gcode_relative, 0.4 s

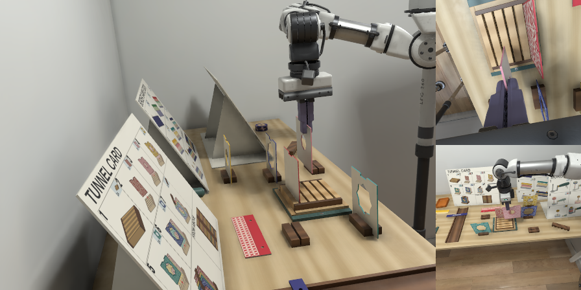R 683 175 972, -1 -4 -100, 100 -8 -1, 2. Base. Camera 1051 1068 1235, -17 -94 -29, -98 20 -9

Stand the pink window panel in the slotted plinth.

G91 G1 X30.2 Y49.1 Z-20.7 A-0.9 B0.1 C-0.1 S0.3
